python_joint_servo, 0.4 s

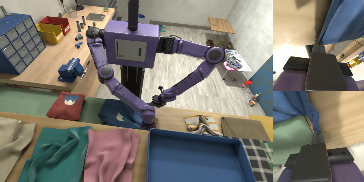R joints 70 -20 80 41 -101 -69 -88, 561 181 809, 37 13 -92, 0 99 14, 3. L joints 120 53 13 129 -57 -24 40, 288 189 807, -15 -47 -87, 8 -88 46, 3. Torso joints 774. Base. Camera 913 91 1686, -65 -2 -76, -11 99 6
right.servo_j([1.226, -0.343, 1.404, 0.720, -1.757, -1.205, -1.532])
right.gripper.move(0.003)
left.servo_j([2.101, 0.929, 0.222, 2.260, -1.002, -0.426, 0.693])
left.gripper.move(0.003)
torso.move(0.774)
base.move(0.000, 0.000, 0.000)

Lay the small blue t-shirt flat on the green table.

right.servo_j([1.224, -0.345, 1.403, 0.716, -1.758, -1.202, -1.535])
right.gripper.move(0.028)
left.servo_j([2.100, 0.927, 0.223, 2.259, -1.002, -0.426, 0.693])
left.gripper.move(0.028)
